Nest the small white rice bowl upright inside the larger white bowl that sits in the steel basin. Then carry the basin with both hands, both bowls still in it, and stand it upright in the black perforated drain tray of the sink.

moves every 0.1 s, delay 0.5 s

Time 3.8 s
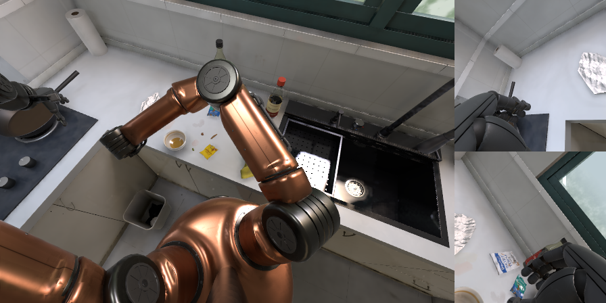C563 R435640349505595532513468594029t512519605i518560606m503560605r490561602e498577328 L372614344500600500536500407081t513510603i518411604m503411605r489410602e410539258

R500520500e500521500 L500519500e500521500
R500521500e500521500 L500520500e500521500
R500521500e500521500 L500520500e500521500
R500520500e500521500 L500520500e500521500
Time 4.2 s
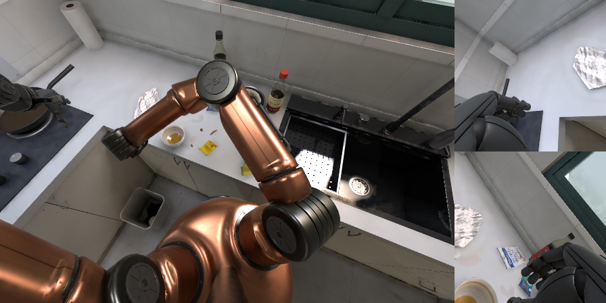C563 R435641349505595532513468594029t512519605i518560606m503560605r490561602e498577328 L372616344500600500536500407081t513510603i518411604m503411605r489410602e410539258

R500520500e500521500 L500520499e500521500
R501517500e501519500 L501518499e501520499
R501512499e501515500 L501512500e501517498
Le501509499
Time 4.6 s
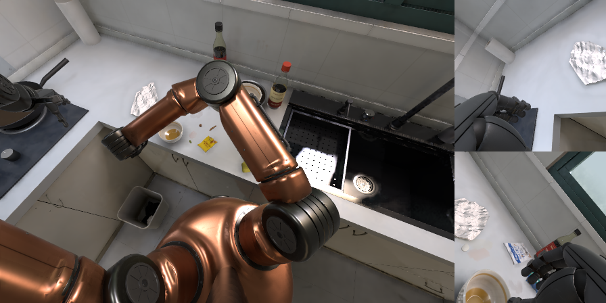C563 R435641349505595532513468594029t512519605i518560606m503560605r490561602e498577328 L372616344500600500536500407081t513510603i518411604m503411605r489410602e410539258

R500500500
hold
hold
hold
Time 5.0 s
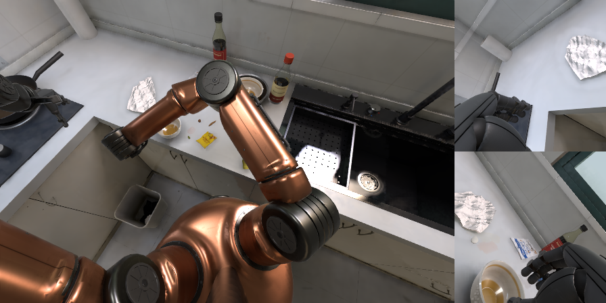C563 R435640349505595532513468594029t512519605i518560606m503560605r490561602e499576328 L372615344500600500536500407081t513510603i518411604m503411605r489410602e410538258

R501513500
R502525500
R502531501501500501500
R503530501
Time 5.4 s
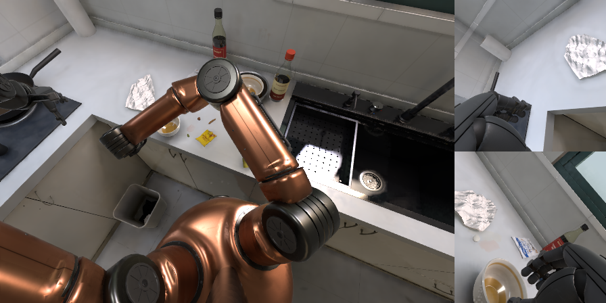C563 R435639349505595532513468594029t512519605i518560606m503560605r490561602e499575328 L372614345500600500536500407081t513510603i518411604m503411605r489410602e410537258

R502525502
R501518503
R501510503
hold
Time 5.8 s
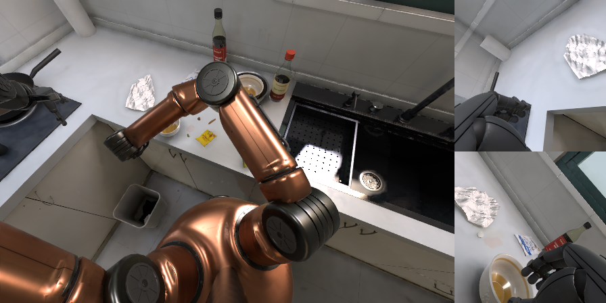C563 R435646349505595532513468594029t512519605i518560606m503560605r490561602e497580328 L372614344500600500536500407081t513510603i518411604m503411605r489410602e410537258

hold
hold
hold
Rt500507500i500494500m500495500r500495500
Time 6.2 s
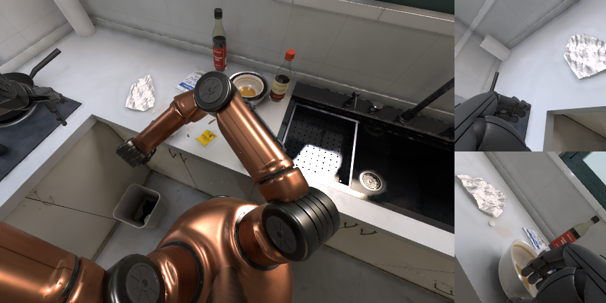C563 R436656350504594533514467593029t512519605i518560606m503560605r490561602e496584329 L372614344500600500536500407081t513510603i518411604m503411605r489410602e410537258

hold
Ri500494500m500495500r500494500
Rt500506500i500494500m500495500r500494500
Rt500505500i500494500m500495500r500494500
Rt500505500i500494500m500495500r500494500
Rt500505500i500494500m500495500r500494500
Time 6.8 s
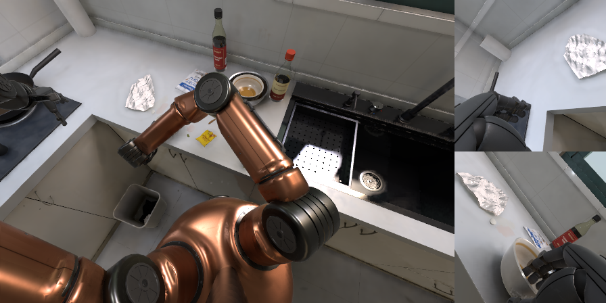C563 R436656351504594533514467593024t512521605i518557606m503558605r490559602e496584329 L372614344500600500536500407081t513510603i518411604m503411605r489410602e410537258

Rt500506500i500494500m500495500r500494500
Rt500500499i500494500m500495500r500494500
Ri500498499m500494500r500495500
Rt500504499i500496499m500498500r500498499
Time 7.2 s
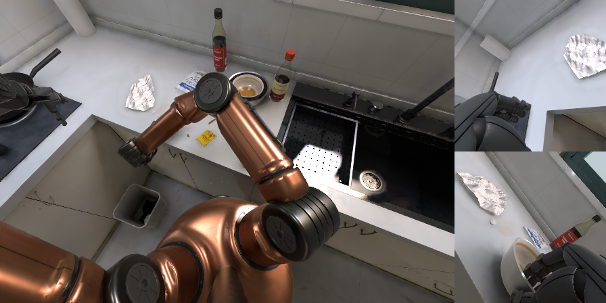C563 R436656351504594533514467593010t513528605i518550606m503552605r490552602e496584329 L372614344500600500536500407081t513510603i518411604m503411605r489410602e410537258

Rt501518495i499492497m500498498r500497499
Rt503531487i499487494m500496496r500497498
Rt505537481i498482491m501493496r501496498
Rt504535481m501494497r501495498
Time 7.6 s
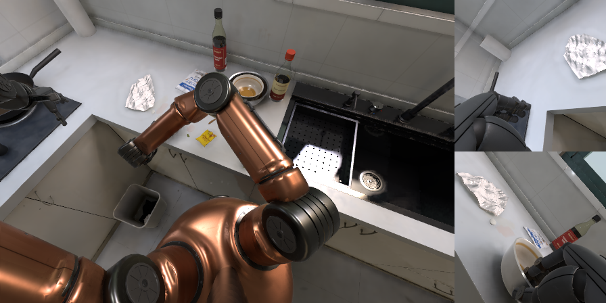C563 R436656351504594533514467593004t513530605i518546607m503546606r489546603e496584329 L372614344500600500536500407081t513510603i518411604m503411605r489410602e410537258

Rm500495498
Ri497480490m500495497r501494497
Rt503532482
hold
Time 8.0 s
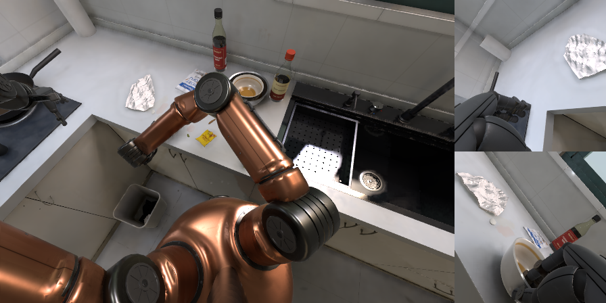C563 R436656351504594533514467593000t513531605i519543606m503543604r489545603e496584329 L372614344500600500536500407081t513510603i518411604m503411605r489410602e410537258

R500498500 L502500500t500495501i500505501m500506500r500506500
R502487500e505495502 L510501501501503500500t500489501i500512501m500512500r500512500
R504474501e510487503 L521503503503506499500t500488501i500513501m500512500r500512500
R507462504 L532503506505509499500t500488500i500511500m500512500r500512500
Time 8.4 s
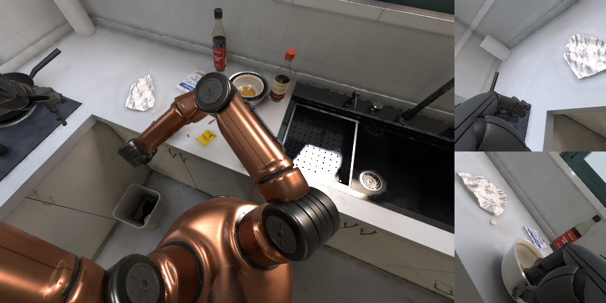C563 R436656351504594533514467593000t514533605i518545606m504543604r489545603e496584329 L372614344500600500536500407081t513510603i518411604m503411605r489410602e410537258

R510455506t500530483i498478489m500494497r501496498 L539503507505511499500t500489500i500511500m500512500r500512500
R519456511 L543502508505512499500t500488500i500511500m500512500r500512500
R528463516 L545503508506513499500t500487500i500511500m500512500r500512500
R537476522e540480507 L546503509506513498500t500489500i500512500m500512500r500512500
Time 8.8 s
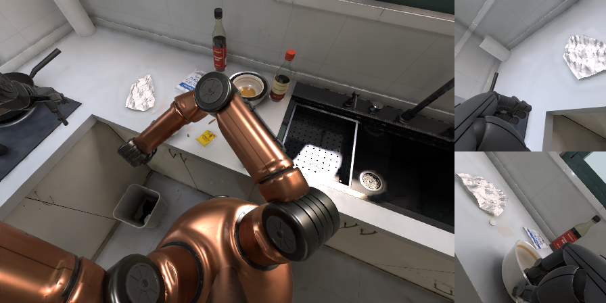C563 R436653350504595532513467594000t515533605i517546606m504543604r490544602e499582329 L375614345500600501534501406072t513503605i518420606m503418605r489418602e410537257

R542487525t498530483r500497499e543487508 L545503509506513498500t500490500i500506500m500508500r500507500
R544494527e543489506 L545503509506513498500t500497500i500506500m500505500r500505500
R544496527e542489503 L545503508506513498500t500497500m500503500r500503500
R544497526e541490500 L545504508506513498500t500498499i500504499
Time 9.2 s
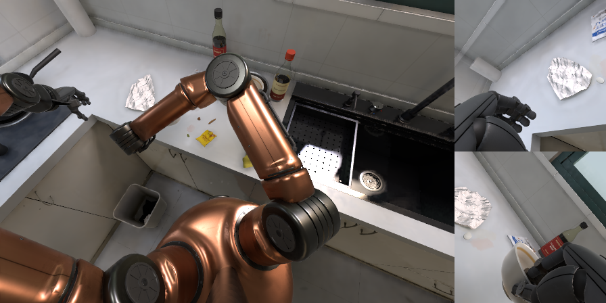C563 R443635354504594533514467594000t516534604i518546606m504543604r490544602e509569331 L392616348502600508518508402044t513490605i518433606m503433605r490432602e411535255

R544497527t498530484r500495498e541490497 L545504508506513499500t501489497i500507498m500504499
R544497527e539489494 L545504509506513499500t500496499i500503499m500501499
R545497527e538491493 L545503509506512499500t501492498i500505499m500503499
R544497526t497530483r501495498e536492491 L545503509505512498500t499505501i500497501m500499500
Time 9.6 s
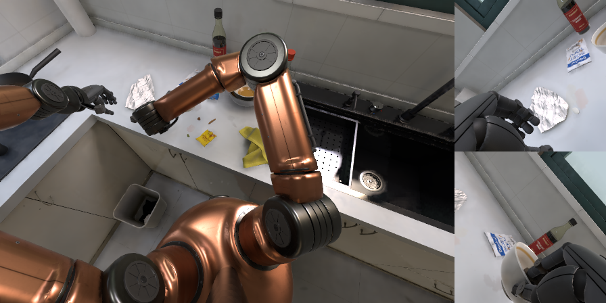C563 R460630365504594533514467594000t516534604i518546606m504543604r490544602e528563333 L411617352507598516499516401025t513480605i518442606m503442605r490442602e408537255

R544497526e534492489 L545503509505513498500t499504502m500499501
R544497527e531493488 L544504508506513498500t499505502i500496501
R544496527e529494488 L545503508506513499500
R544498526e526496489 L545503509506513499500
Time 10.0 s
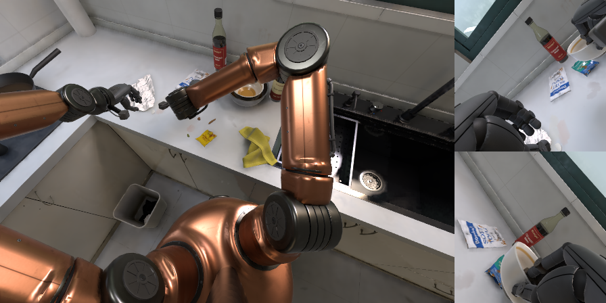C563 R479629377504595532514467594000t516534605i518545606m504543604r489544602e545559331 L430619356512597523481525405014t513473603i518448604m503445605r490444602e406541259

R542500525e523498490 L543503509506512499500
R537503522t496530483m500495497e518502493 L539504508505511498500
R532506519501500499500e515504496 L535503506505510498500
R526507516e511506498 L529502505504509499500
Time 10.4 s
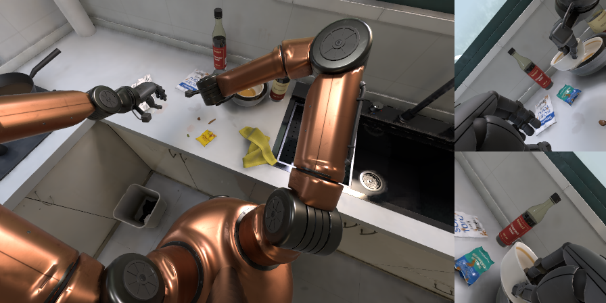C563 R498628388504595532514467594000t515534605i518545606m504543604r489544602e559556326 L450620360519594528464533413020t512477605i518445605m503444605r490444602e405547266

R520507512 L524502504503507499500
R511504506 L514501502502504499500
L505499501
Rt495530483r501494497 L500500500500500500500
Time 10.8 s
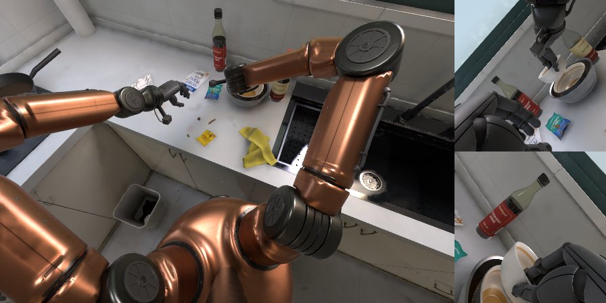C563 R515629398504595532514467594000t515534605i518545606m504543604r489544602e568556323 L468622364526591531450540423020t512477605i518445605m503444605r490444602e405555275

R500499499
R500501500 L500500499
R500510500
R500521500
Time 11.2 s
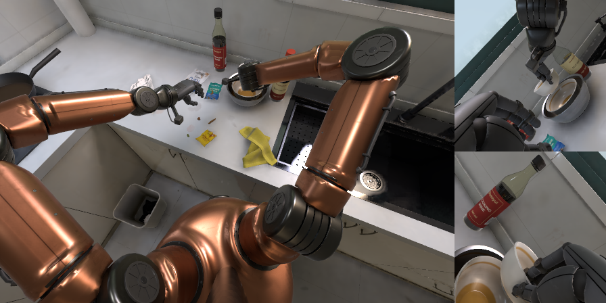C563 R522632402505594533513467593000t515534605i518545606m504543604r489544603e570557322 L476622365530590532444544430020t512477605i518445605m503444605r490444602e406559278

R501529501
R500530501e501524512
R500528500e502523510
R500524499t494530483e501520508
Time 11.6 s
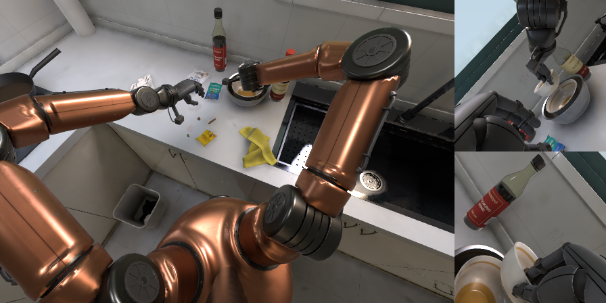C563 R522632403505594533513467593000t515534605i518545606m504543604r489544602e570559323 L476622365530590532444544429020t512477605i518445605m503444605r490444602e406559279

R500518498
R499512498
R500506499
R500502499
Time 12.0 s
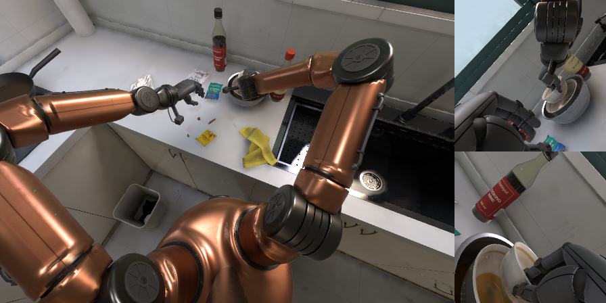C563 R522645403505594533513467593000t515534605i518545606m504543604r489544602e570568328 L476622365530590532445544429020t512477605i518445605m503444605r490444602e406559279

hold
hold
Rt497509497i499494498m500507502r500507500
Rt501500500i500506501m500506500r501506500
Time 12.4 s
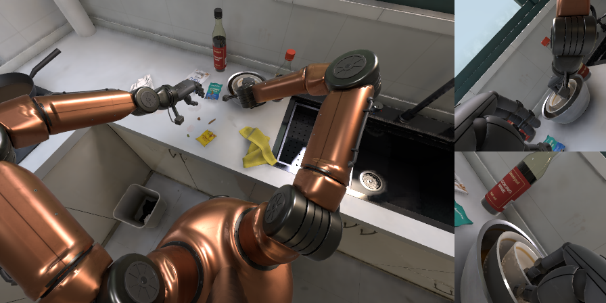C563 R522652402504594533514467593000t514534605i518545606m504543604r489544602e570572329 L476622365530590532445544429020t512477605i518445605m503444605r490444602e406559279

Rt500501500i499506501m500506500r502506499
Ri499506501m500506499r503506499
Ri499506500m500509501r501507499
R500500500t500500499i501506500m500507501r498509501
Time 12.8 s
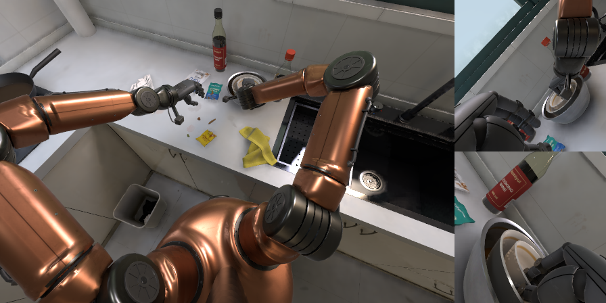C563 R522652402505594533513467593000t514534605i518546606m504544604r489545602e570572329 L476622365530590532445544429020t512477605i518445605m503444605r490444602e406559279

Ri501502500r497506501
Ri501499500m500501501r498503501
hold
hold
